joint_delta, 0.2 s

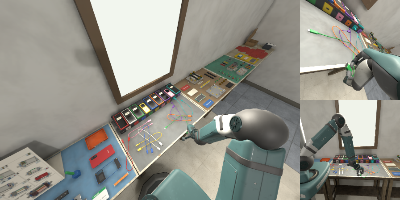R joints -37 42 128 -27 -8, 422 290 36, 5 -7 -100, 72 69 -1, 5, tips 17 33 106, 18 60 107, 6 45 63. Torso joints 698. Base. Head 52 50. Camera -13 234 825, 40 51 -77, 79 -62 0

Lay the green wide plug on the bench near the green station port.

R527498494513572495t499504498i501494497m500500500 B500500500
